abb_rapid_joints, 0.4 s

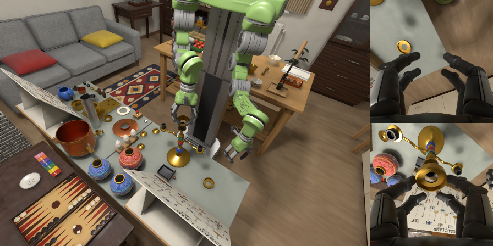R joints -39 6 76 42 124 140 44, 501 126 325, 22 13 -97, -50 86 0, 52, tips 18 -34 147, 18 35 147, -18 18 144, -18 -18 144. L joints 30 -28 84 52 127 139 65, 413 390 183, 0 0 -100, -86 52 0, 42, tips 18 29 146, 18 -29 147, -18 -29 147, -18 29 147. Torso joints 739. Base. Camera 973 398 883, -60 -34 -72, -57 82 10
T_ROB_R: MoveAbsJ [-38.6,6.5,75.5,41.6,123.8,139.7,43.6], vmax, fine, tool0;
T_ROB_R: g_MoveTo 52.4;
T_ROB_R: Set_thumb [18.5,-33.6,146.6];
T_ROB_R: Set_index [18.4,34.8,146.7];
T_ROB_R: Set_middle [-18.4,17.6,143.7];
T_ROB_R: Set_ring [-18.4,-17.6,143.7];
T_ROB_L: MoveAbsJ [30.1,-27.6,83.8,52.5,126.8,139.2,65.3], vmax, fine, tool0;
T_ROB_L: g_MoveTo 41.7;
T_ROB_L: Set_thumb [18.4,29.2,146.3];
T_ROB_L: Set_index [18.4,-28.6,146.5];
T_ROB_L: Set_middle [-18.4,-28.6,146.5];
T_ROB_L: Set_ring [-18.4,28.6,146.5];
Set_torso [739.0];
Set_base [0.0,0.0,0.0];

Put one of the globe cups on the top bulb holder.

T_ROB_R: MoveAbsJ [-38.5,5.4,74.1,43.6,125.2,137.9,44.9], vmax, fine, tool0;
T_ROB_R: g_MoveTo 37.4;
T_ROB_R: Set_thumb [18.5,-24.1,145.2];
T_ROB_R: Set_index [18.4,21.3,144.7];
T_ROB_R: Set_middle [-18.4,21.1,144.6];
T_ROB_R: Set_ring [-18.4,-21.1,144.6];
T_ROB_L: MoveAbsJ [30.2,-27.5,83.8,52.4,126.9,139.2,65.3], vmax, fine, tool0;
T_ROB_L: g_MoveTo 41.9;
T_ROB_L: Set_thumb [18.4,29.4,146.4];
T_ROB_L: Set_index [18.4,-28.9,146.6];
T_ROB_L: Set_middle [-18.4,-28.9,146.6];
T_ROB_L: Set_ring [-18.4,28.9,146.6];
